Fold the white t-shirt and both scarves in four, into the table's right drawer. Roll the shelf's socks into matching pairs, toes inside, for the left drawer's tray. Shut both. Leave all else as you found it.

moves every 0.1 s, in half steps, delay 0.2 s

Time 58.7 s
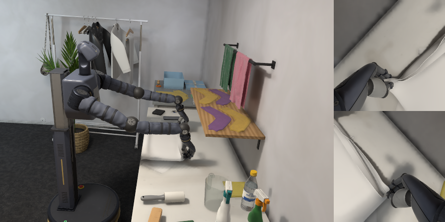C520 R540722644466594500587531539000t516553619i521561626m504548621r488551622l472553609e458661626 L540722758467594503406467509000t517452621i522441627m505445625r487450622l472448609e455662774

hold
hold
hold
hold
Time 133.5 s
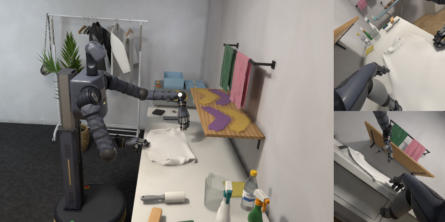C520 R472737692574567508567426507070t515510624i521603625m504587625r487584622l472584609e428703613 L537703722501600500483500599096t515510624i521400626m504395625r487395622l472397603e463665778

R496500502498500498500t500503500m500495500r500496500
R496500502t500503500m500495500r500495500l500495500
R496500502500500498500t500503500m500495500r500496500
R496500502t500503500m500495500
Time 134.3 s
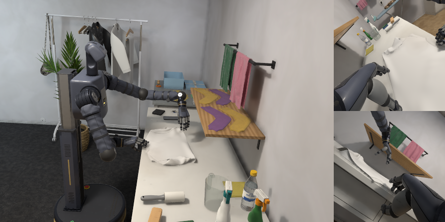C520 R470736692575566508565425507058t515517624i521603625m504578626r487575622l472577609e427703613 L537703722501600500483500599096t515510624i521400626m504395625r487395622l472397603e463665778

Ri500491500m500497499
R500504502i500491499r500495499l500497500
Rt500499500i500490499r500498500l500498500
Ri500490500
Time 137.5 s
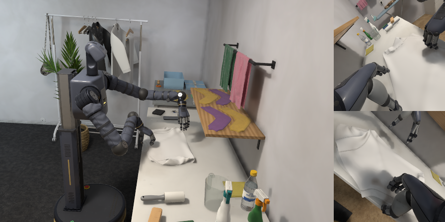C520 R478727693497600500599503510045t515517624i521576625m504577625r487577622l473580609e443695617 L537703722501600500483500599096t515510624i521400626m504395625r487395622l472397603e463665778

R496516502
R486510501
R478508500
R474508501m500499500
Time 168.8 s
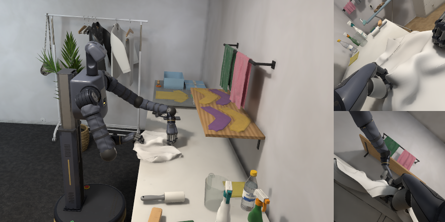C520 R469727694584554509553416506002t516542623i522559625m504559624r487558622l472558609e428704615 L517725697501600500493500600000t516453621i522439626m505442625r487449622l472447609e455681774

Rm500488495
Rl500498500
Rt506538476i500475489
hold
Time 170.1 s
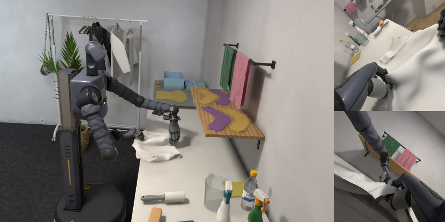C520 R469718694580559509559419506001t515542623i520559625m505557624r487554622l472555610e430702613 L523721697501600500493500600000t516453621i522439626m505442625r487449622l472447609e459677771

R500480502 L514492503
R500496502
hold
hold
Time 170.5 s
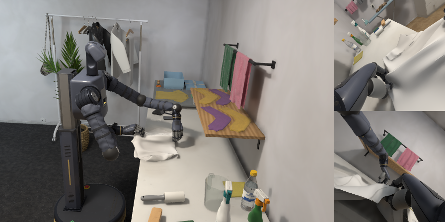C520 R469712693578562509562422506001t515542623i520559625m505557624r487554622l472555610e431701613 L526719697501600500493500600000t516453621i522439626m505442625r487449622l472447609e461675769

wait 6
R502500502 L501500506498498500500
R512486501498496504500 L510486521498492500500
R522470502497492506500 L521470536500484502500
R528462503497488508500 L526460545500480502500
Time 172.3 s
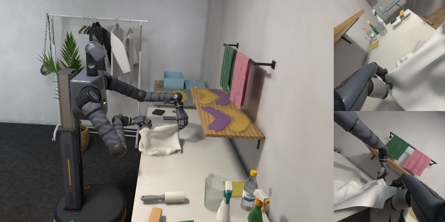C520 R481694694568570520567429521002t516542623i520559625m505557624r487554622l472555610e445688604 L535700716500600500462500592000t516453621i522439626m505442625r487449622l472447609e460668782

R532458505497486506500 L506460547500478500500
R530458505498484504500 L503460549500478500500
R529458507500484502500 L499458548500478500500e505474515
R529458509500484502500 L498458546498478500500
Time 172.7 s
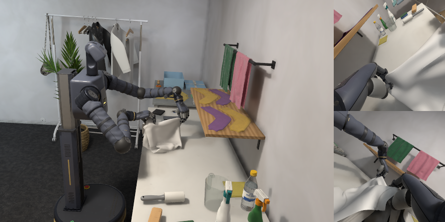C520 R487685694563574526568432529002t516542623i520559625m505557624r487554622l472555610e452677600 L537691725501600500447500585000t516453621i522439626m505442625r487449622l472447609e458665789

R531458509500484502500 L499460548498478502500
R533456511498486502500e498434440 L499460548500478502500m500513494
R533456511498486502500 L497458548500476500500
R533456513500484502500 L497458548500476500500
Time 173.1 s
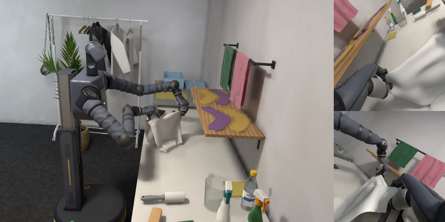C520 R493675696558574533564433537002t516542623i520559625m505557624r487554622l472555610e457667596 L536682734500600500434501575000t516453621i522439626m505442625r487449622l472447609e456661795

R533456513500484502500 L495458548500478502500i497530486
R535456513500484502500 L496458546500478502500t506467478m501513493
R537454514500484502500 L498458546500478500500
R535454515500486502500 L498460546500478500500r500501500
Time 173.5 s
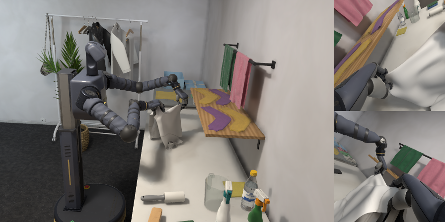C520 R500665699553575539560434546002t516542623i520559625m505557624r487554622l472555610e460656594 L536672744501600500422501562000t516453621i522439626m504443625r487449622l472447609e453657801

R535454515500486502500e485440452 L498458544500478500500
R537452516500486502500 L498454542498478498500
R537448516500488500500 L498450540497480494500
R534444517500488500500 L496448540497482494500
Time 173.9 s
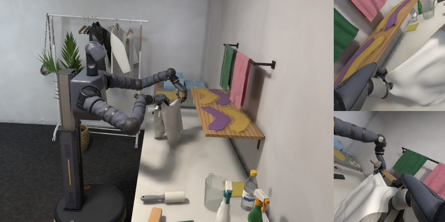C520 R507655702547576545555435553002t516542623i520559625m505557624r487554622l472555610e463644594 L535662753501600500412501548000t516453621i522439627m505443625r487449622l472447609e451653804

R534442519500488500500 L496446540499482494500
R536444522500488500500 L496446540499482494500
R538446522498488500500 L496448538497482492500
R540450522498488500500 L496452538497482492500
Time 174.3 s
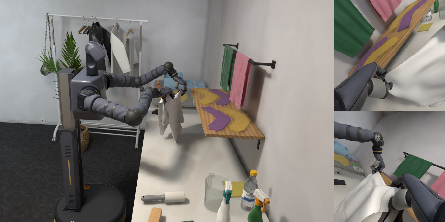C520 R513643706542576549549435558001t516542623i520559625m505557624r487554622l472555610e466632596 L535649760507600498407507536000t516453621i522439627m505443625r487450622l472447609e450648808

R540456524500490500500 L498458538497482494500
R542468526500490502500e483436486 L498470538497482494500
R544478526500488502500 L500478538499482494500
R545484529500490500500 L506486541498484496500
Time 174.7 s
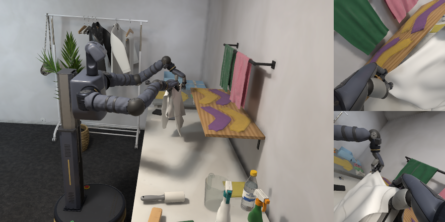C520 R520633711537577553543436563001t516542623i520559625m505557624r487554622l472555610e467618602 L534639767513599497403513523000t516453621i522439627m505443625r487450622l472447609e448645810

R551488529500494498500 L512492541498484496500
R557490530500494498500 L518496540500484496500
R561492530500494500500 L524498539500486496500
R563498532500494500500 L530500539500486496500e526482480
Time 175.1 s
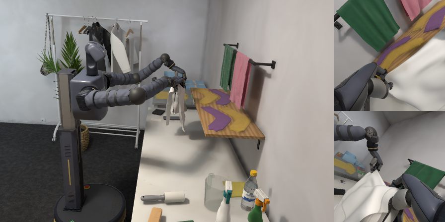C520 R530628717532577556538436566001t517542623i520559625m505557624r487554622l472555610e470612611 L536635775517598498402518510000t516453621i522439627m505443625r487450622l472447609e447644811

R559502532500494500500 L531502537500486496500e526480480
R538504520 L518504526
R517504508 L507506513
L500504504500500500500
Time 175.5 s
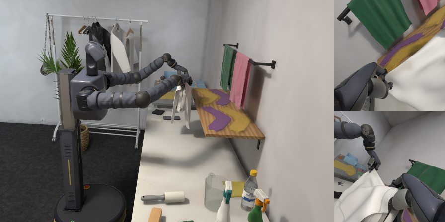C520 R541627724528576558534436568001t517542623i520559625m505557624r487554622l472555610e475622623 L542634782520598500402520500000t516452621i522439627m505443625r487450622l472447609e447642811

hold
hold
hold
hold
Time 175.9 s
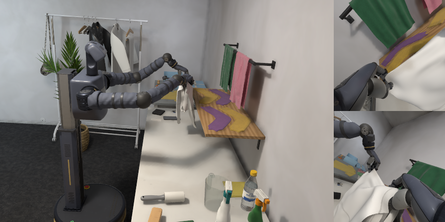C520 R541627724529576558534435568001t517542623i520559625m505557624r487554622l472555610e475622624 L542634782521598500402521500000t516452621i522439627m505443625r487450622l472447609e447642811

R504504498
hold
hold
hold
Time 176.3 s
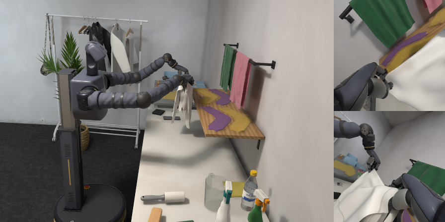C520 R541627724529576558534435568001t517542623i520559625m505557624r487554622l472555610e475622624 L542634782521598500402521500000t516452621i522439627m505443625r487450622l472447609e447642811

hold
hold
hold
hold
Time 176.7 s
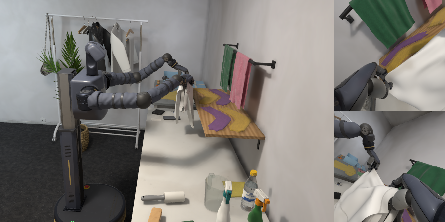C520 R542627724529576558534435568001t517542623i520559625m505557624r487554622l472555610e475622624 L542634782521598500402521500000t516452621i522439627m505443625r487450622l472447609e447642811

hold
hold
hold
hold
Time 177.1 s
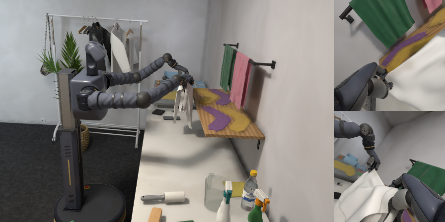C520 R541627724529576558534435568001t517542623i520559625m505557624r487554622l472555610e475622624 L542634782521598500402521500000t516452621i522439627m505443625r487450622l472447609e447642811

hold
hold
hold
hold
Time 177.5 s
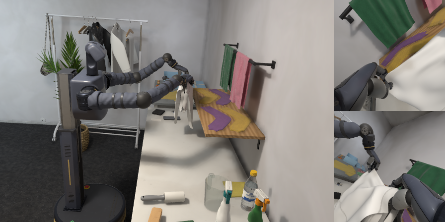C520 R541627724529576558534435568001t517542623i520559625m505557624r487554622l472555610e475622624 L542634782521598500402521500000t516452621i522439627m505443625r487450622l472447609e447642811

hold
hold
hold
hold
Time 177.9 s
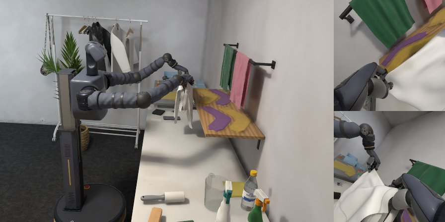C520 R542627724529576558534435568001t517542623i520559625m505557624r487554622l472555610e475622624 L542634782521598500402521500000t516452621i522439627m505443625r487450622l472447609e447642811

hold
R500528498498500500500 L498528504
R494550497498496500500 L492552503
R490562499500496500500 L487564505
R486560499500496500500 L485562505
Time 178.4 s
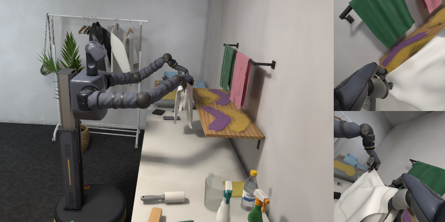C520 R541630724528576558533435569001t517542623i520559625m505557624r487554622l472555610e475625623 L541637782521598500402521500000t516452621i522439627m505443625r487450622l472447609e445644812

R482560498e488536439 L480560502
R476556498498498498500e486532438 L474558501498500498500e507510495
R468556499498498496500e484532434 L468556503498500496500e475518512
R460556498498498496500e481528430 L459556504499502494500
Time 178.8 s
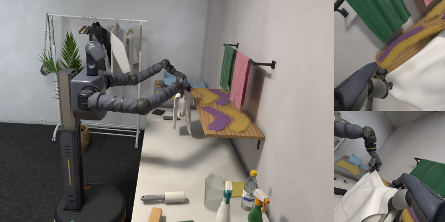C520 R537642724527576559530435570001t517542623i520559625m505557624r487554622l472555610e474631619 L538648782521598500402521500000t516452621i522439627m505443625r487450622l472447609e438650816

R452554501498498496500e481520432 L453558504499502494500e490512501
R447552503498496496500e480508434 L451556503e462506516
R451546503498498496500e482492438 L455548504498500496500
R453540504498498496500e481488444 L459542504500500496500e494498499
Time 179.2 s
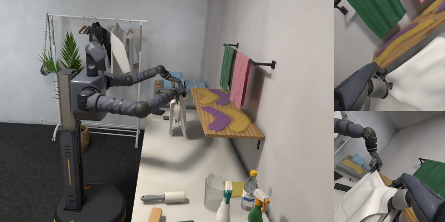C520 R528652724528575560526434571001t517542623i520559625m505557624r487554622l472555610e473631613 L529659782525597500403525500000t516452621i522439627m505443625r487450622l472447609e425652823

R455538506498498496500e480548442 L463540504e481502506
R456546502498498496500e476602441 L461548506498502496500
R454556498501500494500e466606438 L455554504499502494500
R450558497501498490500e461586442 L449560503499500494500
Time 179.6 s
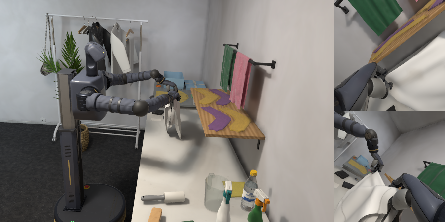C520 R519659724529574560521433571001t517542623i519559625m505557624r487554622l472555610e471640609 L521666782529596501404529499000t516453621i522439627m505443625r487450622l472447609e414648827

R446556499503496490500e457574444 L447560507499500492500
R446560501503496488500e455564445 L447562507499500492500
R448562501503494488500e453558447 L447562505499500490500
R448562501503494488500e451554449 L449562505499500490500
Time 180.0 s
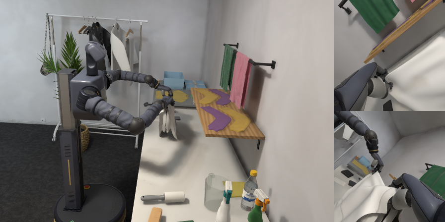C520 R509670724533571563516431570001t517542623i519559625m505557624r487554622l472555610e465660606 L511676782534594500406534500000t516453621i522439627m505443625r487450622l472447609e402638831

R448562499503494488500e451548449 L449562507499500490500
R446562501501494488500 L449560507499498490500
R448562501501494488500 L449560507499498488500
R450562501503494488500 L451558505499500488500
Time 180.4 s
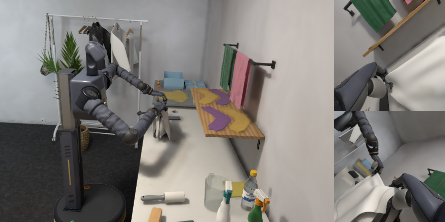C520 R498682723536566566506428569001t517542623i519559625m505557624r487554622l472555610e457674604 L501688782541591500409541500000t516453621i522439627m505443625r487450622l472447609e397628831

R452562501503494488500 L451556505499500488500
R452560501501494488500 L453558506499500488500
R452558499501494486500 L453558506499500488500
R454558500499492486500 L455556506499500488500
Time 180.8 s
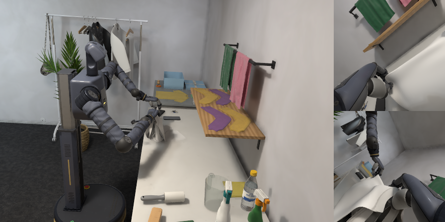C520 R488694723539561569497426567001t517542623i519559625m505557624r487554622l472555610e448684603 L491699782548588500412548500000t516453621i522439627m505443625r487450622l472447609e396627831

R456560502499492488500 L455556506499500488500
R458558502499494488500 L457556504499500486500
R458556500499494488500 L460554502499500486500
R460552500501492486500 L461550504499498488500
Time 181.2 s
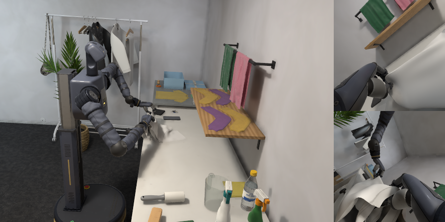C520 R478705723541557571486427566001t517542623i519560625m505557624r487553622l472555610e442689601 L482710782556583500417556500000t516453621i522439627m505443625r487450622l472447609e396633832

R464550500501492486500 L463548504499498488500
R468548501501494488500 L469546505501500488500
R472544501501496490500i500474488 L474542503501500488500
R474544501503498490500 L474538503499500490500
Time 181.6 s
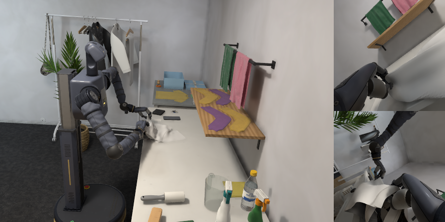C520 R470715723543552574475428565001t518543623i519560625m505557624r487553622l472555610e437692601 L474719782563577500423563499000t516453621i522439627m505443625r487450622l472447609e396642831

R476540502503498488500 L476536504499500490500
R478538500503496488500 L480534504501500490500
R482536500503496490500t503539475 L484532502501500490500
R490526501503498494500 L490524503
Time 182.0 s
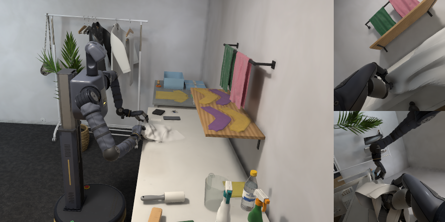C520 R464723723545547576468429563001t519543623i521560626m505557624r487553621l472555610e433696602 L469726782569572500428569500000t516453621i522439627m505443625r487450622l472447609e394650830

hold
hold
hold
hold
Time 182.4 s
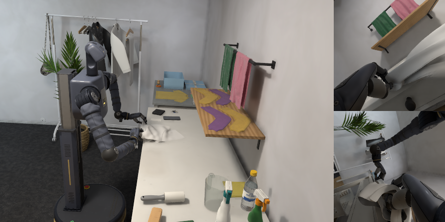C520 R462727723546544578464429561001t519543623i521560626m505557624r487553621l472555610e432697603 L467729781572569500431572500000t516453621i522439627m505443625r487450622l472447609e393653829

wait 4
R512500501 L506502505
R524496502 L512498505500500500500
R530494503 L516496506
R530496503t503538476 L516496506
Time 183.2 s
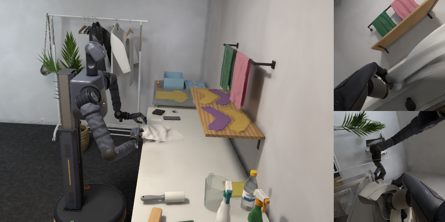C520 R464726723546544578464430561001t519543623i521560626m505557624r487553621l472555610e433696603 L468728782572569500431572500000t516453621i522439627m505443625r487450622l472447609e394652829

R518498502t501529484i499478491m500491496r501497498l500501500 L510498505
R508500501t498509496i499490497m499497499r500502500l500504500
R502500500t496494501i498498499m499501500r500506500l500506500
Rt494492501i497499499m499501500r500505500
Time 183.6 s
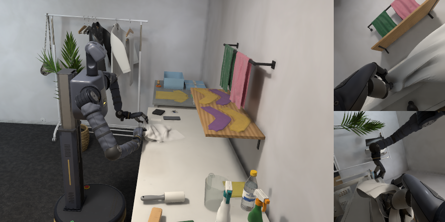C520 R468725723545544578464429561002t521542623i525560626m505558625r488554622l472556610e436695604 L470727782572569500431572500000t516453621i522439627m505443625r487450622l472447609e394652829

R500502500t494493501i498499499m500501500r500505500
Rt496493501i499501500m500502501r500504500l500503500
Rt497495500m500502500r500502500
R500502502t500496500i500504500m500504500r500503500l500504500
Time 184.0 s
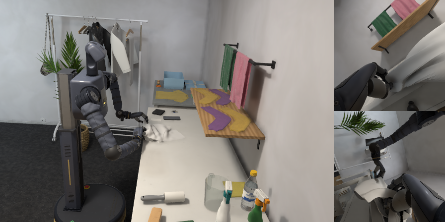C520 R468725723546544577464430561012t514533624i520559625m504560625r487561622l472561610e436695603 L470727782572569500431572500000t516453621i521439627m505443625r487450622l472447609e394651829

R500500502t501499500
R500500500t502498500i501504500m500504500r500504500l500504500
Ri501503500l500503500
R500500498m500502500r500503500l500503500
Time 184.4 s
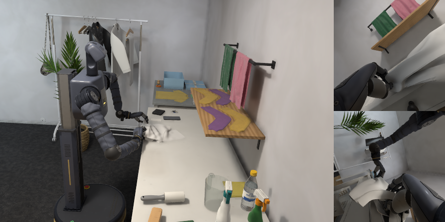C520 R468725723546544577464430561019t514530625i521563625m504564625r487564622l472565610e436694603 L470727782572569500431572500000t516453621i521439627m505443625r487450622l472447609e394651829

R499496488499500506500t500499500
R499494474499500510500t500499500i500501500m500501500
R497492468501500512500l500501500
R495490467501500514500t500499500i500501500m500501500r500501500
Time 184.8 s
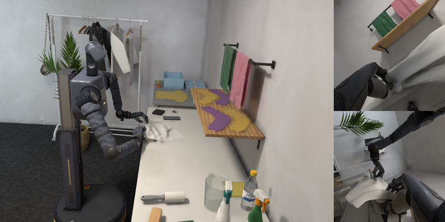C520 R468724719544546577467429562023t515528624i521565625m504566625r487567622l472568610e436693600 L470727782572569500431572500000t516453621i521439627m505443625r487450622l472447609e394651829

R497490468499500514500t500499500
R497490468499500514500t500499500i500501500m500501500r500501500l500501500
R497490468501500514500t500499500
R497492470501502514500t500498500i500502500m500502500r500502500l500503500
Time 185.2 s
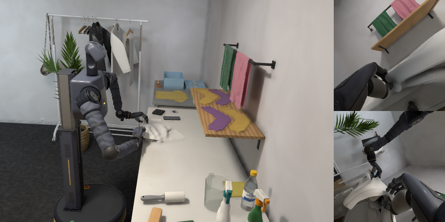C520 R467721712539550577474425562024t515527624i521566625m504567625r487567622l472569610e435688592 L470727782572569500431572500000t516453621i521439627m505443625r487450622l472447609e394651829

R493492473499510514500t500498500i500502500
R488488479499520514500t500497500i500503500m500503500r500503500l500503500
R484488480498524516500
R484490480498524516500t500497500i500503500m500503500r500503500l500503500 L500504502
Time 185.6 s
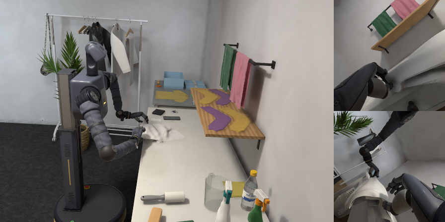C520 R465718705539554574487423563029t515525624i521569625m504569625r487570622l472572610e428688586 L470727782572569500431572500000t516453621i521439627m505443625r487450622l472447609e394651829

R486490481499524514500
R488488481499526514500t500497500i500503500m500503500r500503500l500503500
R486488483498526516500
R484488482498524516500t500497500i500503500m500503500r500503500l500503500
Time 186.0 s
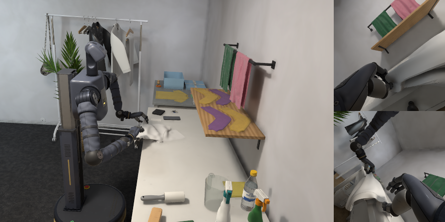C520 R462716700545560566508424564035t515522624i521572625m504572625r487573622l472575610e408695585 L470727782572569500431572500000t516453621i521439627m505443625r487450622l472447609e394651829

R486488483498524516500
R486488483498524516500t500496500i500503500m500503500r500503500l500503500
R486488483499524514500t500497500
R486488483499526514500t500496500i500503500m500503500r500503500l500503500
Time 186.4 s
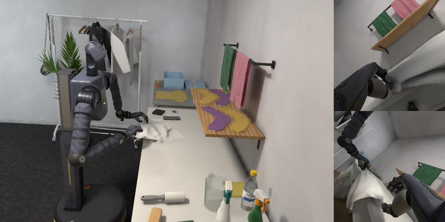C520 R459713694548566557529426561041t515519624i521575625m504575625r487576622l472578610e384701592 L470727782572569500431572500000t516453621i521439627m505443625r487450622l472447609e394651829

R488490483498526516500
R488490483498524516500t500497500i500503500m500503500r500503500l500503500
R488488483498524516500
R488490483496524516500
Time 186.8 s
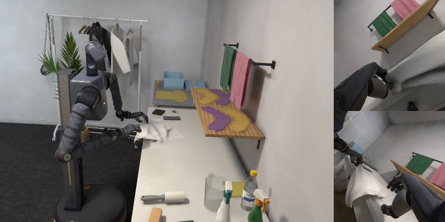C520 R456710689550572548547431555048t515516624i521578625m504578626r487579622l472581610e364702604 L470726782572569500431572500000t516453621i521439627m505443625r487450622l472447609e394651829

R491496489497516510500
hold
hold
hold
